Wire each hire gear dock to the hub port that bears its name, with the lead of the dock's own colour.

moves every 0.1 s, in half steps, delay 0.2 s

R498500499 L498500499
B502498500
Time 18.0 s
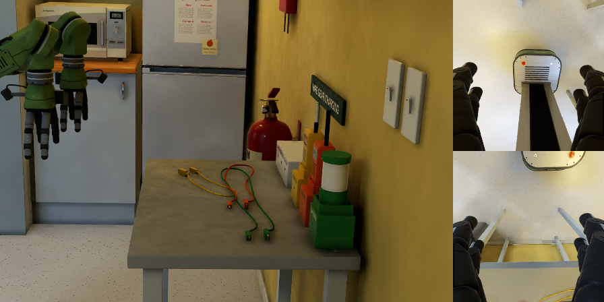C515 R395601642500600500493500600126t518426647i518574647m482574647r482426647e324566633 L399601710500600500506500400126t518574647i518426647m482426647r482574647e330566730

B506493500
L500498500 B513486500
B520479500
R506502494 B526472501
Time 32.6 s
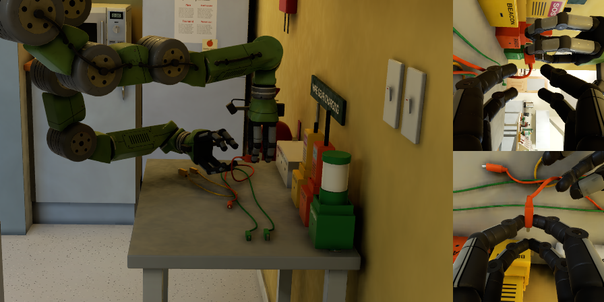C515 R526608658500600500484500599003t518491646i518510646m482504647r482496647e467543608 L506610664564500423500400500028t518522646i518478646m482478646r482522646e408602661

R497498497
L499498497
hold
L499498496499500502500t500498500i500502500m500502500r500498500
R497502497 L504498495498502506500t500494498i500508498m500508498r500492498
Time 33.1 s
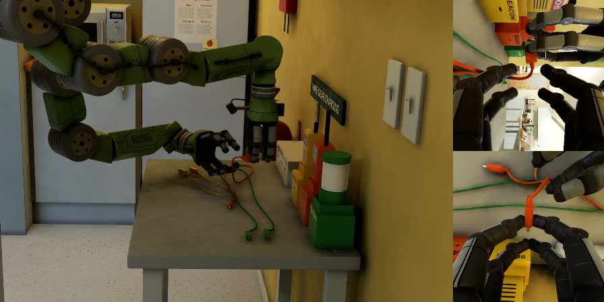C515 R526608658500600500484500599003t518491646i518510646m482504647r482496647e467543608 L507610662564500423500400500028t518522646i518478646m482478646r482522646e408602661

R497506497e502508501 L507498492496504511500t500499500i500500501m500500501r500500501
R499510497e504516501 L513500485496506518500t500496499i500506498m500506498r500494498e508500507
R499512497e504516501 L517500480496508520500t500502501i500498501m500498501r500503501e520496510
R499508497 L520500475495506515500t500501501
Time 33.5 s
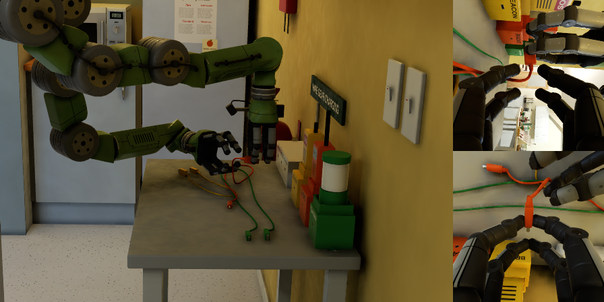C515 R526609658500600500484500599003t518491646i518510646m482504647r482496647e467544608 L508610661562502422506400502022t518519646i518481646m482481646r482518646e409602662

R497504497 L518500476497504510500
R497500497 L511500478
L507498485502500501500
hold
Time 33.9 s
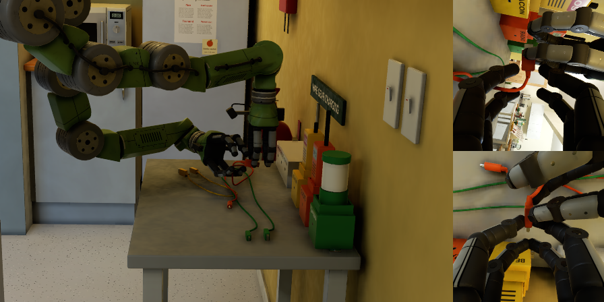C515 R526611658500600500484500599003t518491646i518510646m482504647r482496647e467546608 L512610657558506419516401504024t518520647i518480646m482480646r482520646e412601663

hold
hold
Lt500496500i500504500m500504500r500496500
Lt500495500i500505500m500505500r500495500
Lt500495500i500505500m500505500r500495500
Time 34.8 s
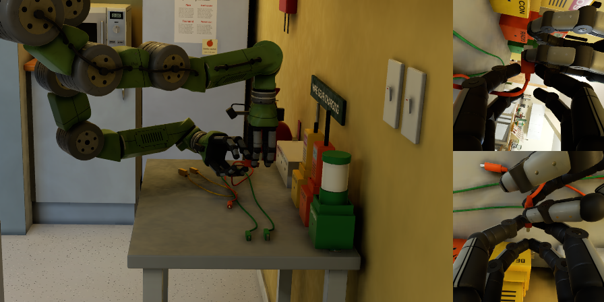C515 R526611658500600500484500599003t518491646i518510646m482504647r482496647e467546608 L513610656559506419515401504015t518514647i518482647m482487647r482513647e412601663

Lm500505500r500495500
Lm500505500r500495500
Lm500505500r500495500
Lm500505500r500495500
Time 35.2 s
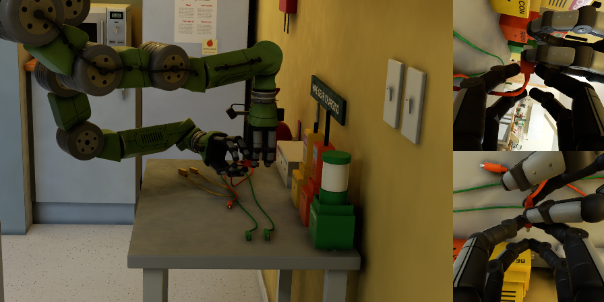C515 R526611658500600500484500599003t518491646i518510646m482504647r482496647e467546608 L513611656559506419515401504017t518515646i518482646m482493647r482508647e412601663

Lm500506499r500494499
Lt500493498i500510497m500512494r500488494
Lt500476488i500533482m500534476r500466476
Lt500464476i500549464m500549455r500451455
Lt500461471i500552456m500551446r500449446
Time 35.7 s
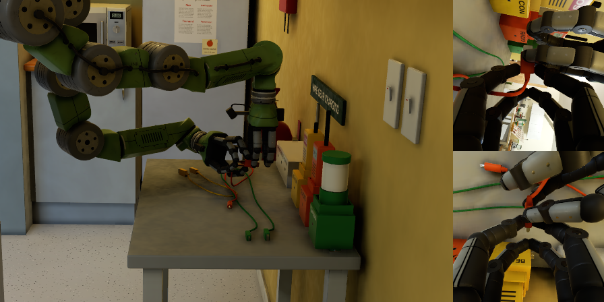C515 R526611658500600500484500599003t518491646i518510646m482504647r482496647e467546608 L513611656559506419515401504012t518513646i518484646m482495647r482505647e412601663

Lm500551447r500449447
Li500551457r500449448
hold
Rt500524486i500463475m500463473r500537473
R499496497t500509496i500486494m500486493r500514493
Rt500499500i500500501m500501500r500499500
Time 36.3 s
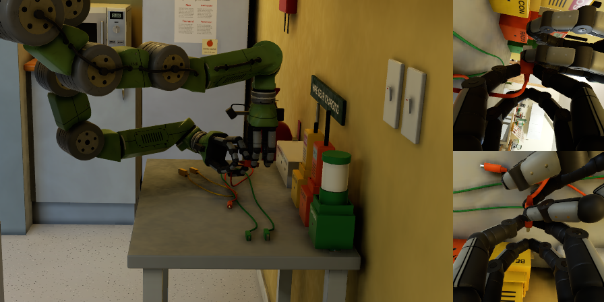C515 R526611658500600500484500599003t519491646i518510646m482505647r482495647e467546608 L513611656558506419515401504010t518511645i518484645m482496646r482504646e412601663

R497494497t500499500i500501500
Rt500499500i500501500m500501500r500499500
R499494497t500498500i500501499m500501500r500499500
R501490498t500494500i500504499m500506499r500494499
R505478497t500490500i500509499m500513499r500487499
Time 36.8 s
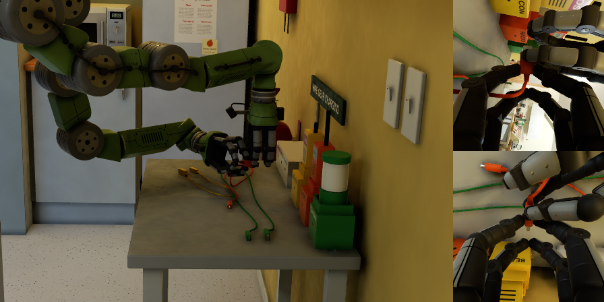C515 R526610658500600500484500599009t519489646i518513647m482507648r482493648e467546608 L513611656559506419515401504010t518511645i518484645m482496646r482504646e412601663

R507470498t500493500
R506468500t500497500i500504500m500508500r500492500
R503478499
R501486498i500499500
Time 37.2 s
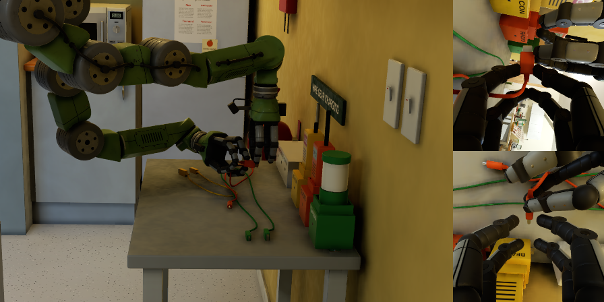C515 R527606659500600500484500599025t519480646i518521646m482518647r482482647e469542608 L513611656559506419516401504010t518511645i518484645m482496646r482504646e412601663

hold
hold
hold
R500494487 L497498501503500499500
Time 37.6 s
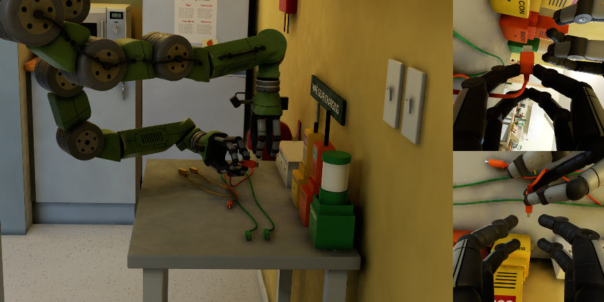C515 R528604659500600500484500599025t519480646i518520646m482520647r482480647e469541609 L513611656559506419515401504010t518511645i518484645m482496646r482504646e412601663

R504492474 L499500508507498498500
R508490456 L502500521518494497500
R509488440 L503502537528492496500
R508488423 L505504556544490495500
R502490415 L507508571557490493500
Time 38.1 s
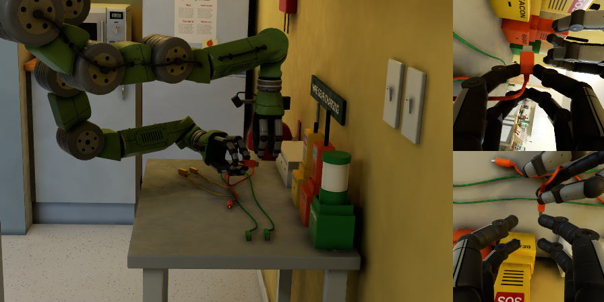C515 R529602653500600500484500599025t519480646i518520646m482520647r482480647e469544604 L513611659561512422514401496010t518511645i518484645m482496646r482504646e412601663

R496496419 L508510580565490493500
R493500431 L512512581570492497500
R491504449 L515514578571496500500
R493502468 L516516574571500501500
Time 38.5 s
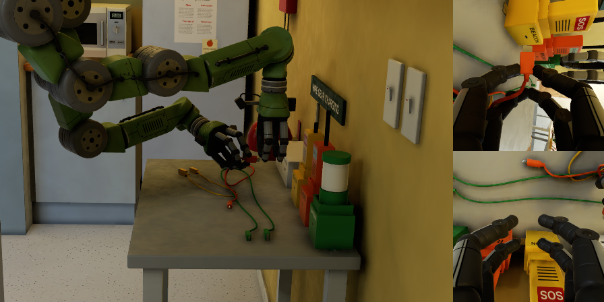C515 R531601639501600500484500599025t519480646i518520646m482520647r482480647e466548596 L515614673566535433512408463010t518511645i518484645m482496646r482504646e414600665

R495502484 L518518571572504504500
L519520565571506508500
L521522561570508512500
L522524555569510515500
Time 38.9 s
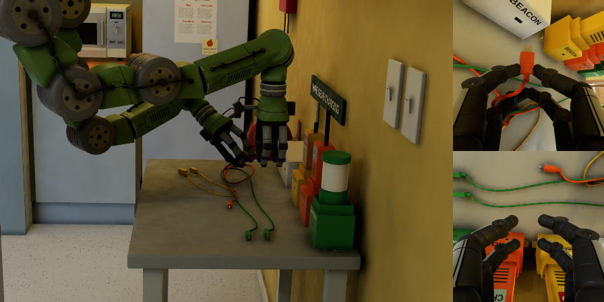C515 R529602632500600500484500599025t519480646i518520646m482520647r482480647e464551591 L518618689566563459512437424010t518511645i518484645m482496646r482504646e418599669

L523522547562510515500
L526520538551510516500
L523516526536508513500
L522510515525506508500
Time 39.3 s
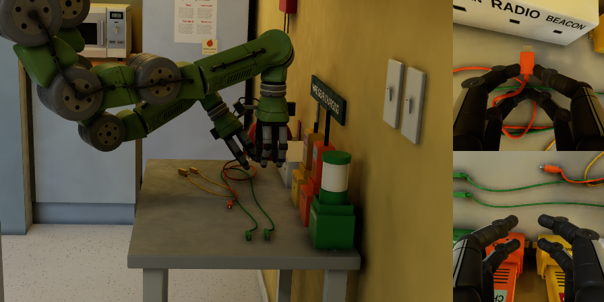C515 R529602631500600500484500599025t519480646i518520646m482520647r482480647e464551591 L523624703557582489510480403010t518511645i518484645m482496646r482504646e425597670

L515504507513502504500
L510500501
hold
hold
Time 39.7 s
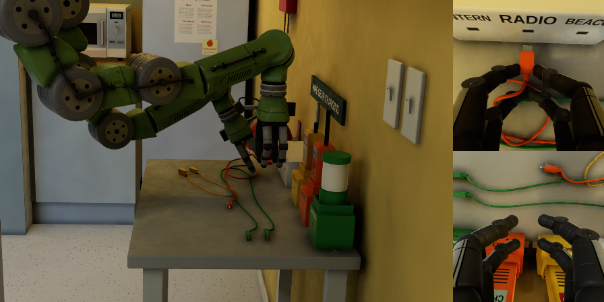C515 R530602631500600500484500599025t519480646i518520646m482520647r482480647e464551591 L527627708550587503507500400010t518511645i518484645m482496646r482504646e431595671

hold
L501498496
L505498497
L509498497
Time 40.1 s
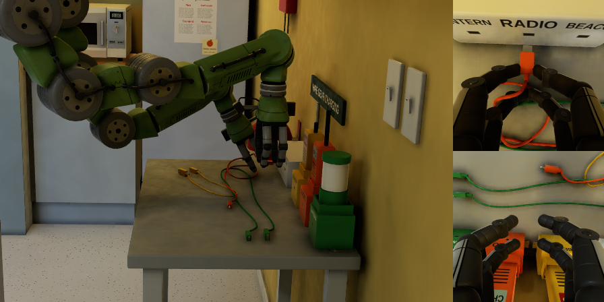C515 R529602631500600500484500599025t519480646i518520646m482520647r482480647e464551591 L528627708550587503507500400010t518511645i518484645m482496646r482504646e431595671

L513496498
L515496498501500498500
L513496498
L509498497
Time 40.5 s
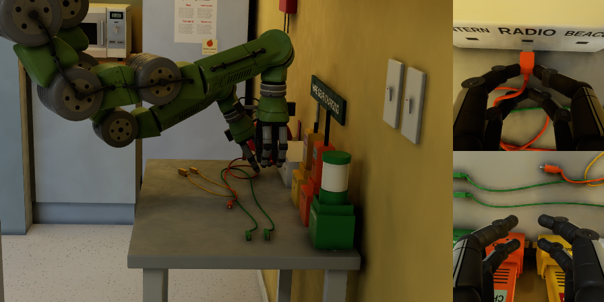C515 R530602631500600500484500599025t519480646i518520646m482520647r482480647e464551591 L531626708550586504507500400010t518511645i518484645m482496646r482504646e433594672

L507496498
hold
hold
hold
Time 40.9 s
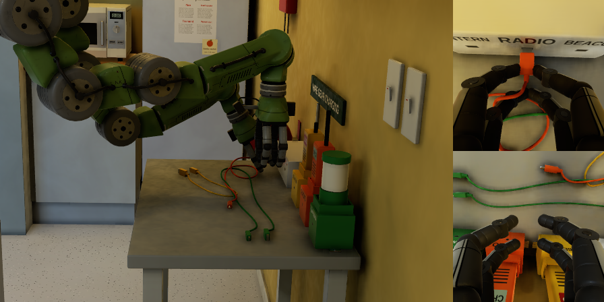C515 R529602631500600500484500599025t519480646i518520646m482520647r482480647e464551591 L533626708551586504507500400010t518511645i518484645m482496646r482504646e434594672

hold
hold
hold
hold
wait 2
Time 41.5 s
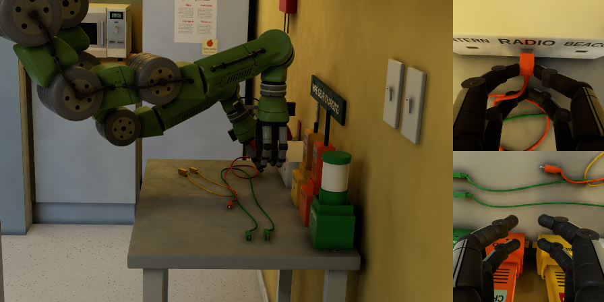C515 R529602631500600500484500599025t519480646i518520646m482520647r482480647e464551591 L533626708551586504507500400010t518510645i518484645m482496646r482504646e434594672

hold
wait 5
L503498499
L507498498
L511498497
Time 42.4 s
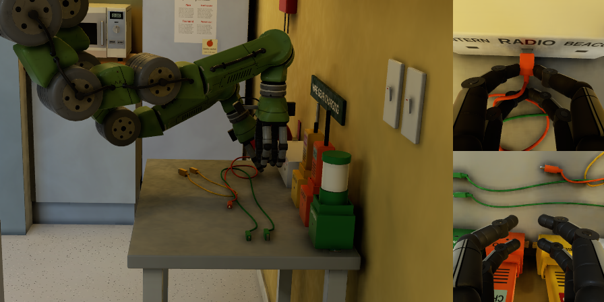C515 R529602631500600500484500599025t519480646i518520646m482520647r482480647e464551591 L533626708551586504507500400010t519511645i518484645m482496646r482504646e434593672

L516498497
L517498499
L513498498
L509496499
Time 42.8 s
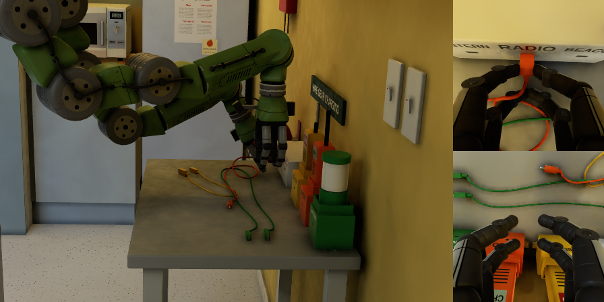C515 R529602632500600500484500599025t519480646i518520646m482520647r482480647e464551591 L535626708550586504507500400010t518510644i518484645m482496646r482504646e436593673

hold
hold
L505496497
L501498498
L499498497
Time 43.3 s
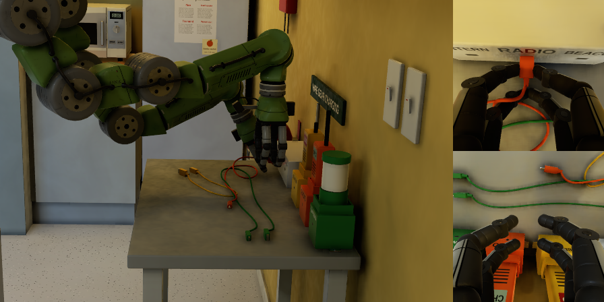C515 R529602631500600500484500599025t519480646i518520646m482520647r482480647e464550591 L535626708550586504507500400010t518510644i518484645m482496646r482504646e437592673

L497498497
L497498497
L497498497
hold
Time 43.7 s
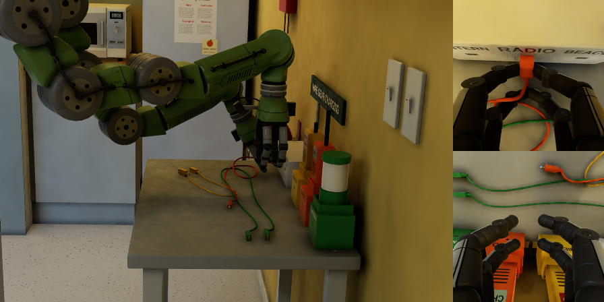C515 R530602631500600500484500599025t519480646i518520646m482520647r482480647e464551591 L535626708551586504507500400010t518510644i518484645m482496646r482504646e436593673

hold
Lt500467477i500549463m500547455r500453455
Lt500483490i500532483m500527480r500473480
Lt500503500i500505498m500495497r500504497
Lt500511502i500494501m500482500r500517500
Lt500512502i500493501
Lt500510502i500494501m500484502
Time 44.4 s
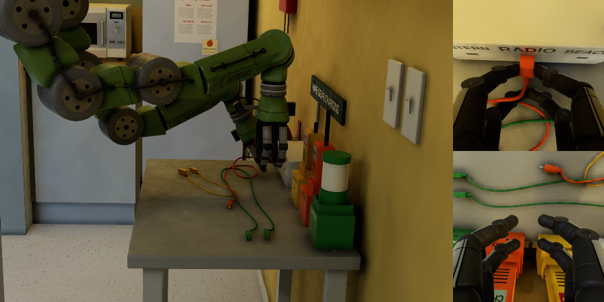C515 R529602632500600500484500599025t519480646i518520646m482520647r482480647e464551591 L535626708551586504507500400014t518513645i518483646m482494644r482507644e436593673

Lt500503501m500489502r500506501
Lt500499500i500499500m500492501
Li500501500m500494501
hold
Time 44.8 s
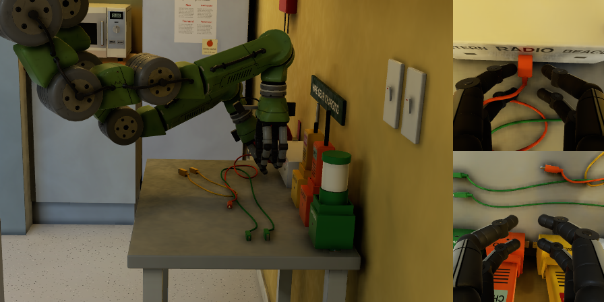C515 R530602631500600500484500599025t519480646i518520646m482520647r482480647e464551591 L535627707550586504507500400030t518524647i518477647m482477646r482521646e436593673

L498496499
L494492498m500499500
L488484498
L482474498499500502500m500500501
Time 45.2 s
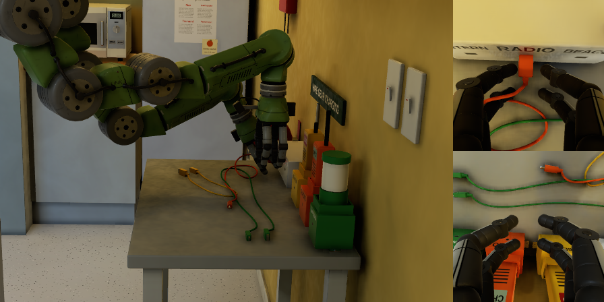C515 R529602631500600500484500599025t519480646i518520646m482520647r482480647e464551591 L535626708550586504507500400028t518522647i518478646m482475647r482522646e436593673

L475460498499500504500
L469448499499500508500m500500501
L465442497500500513500m500501500
L466446495499500516500m500502499
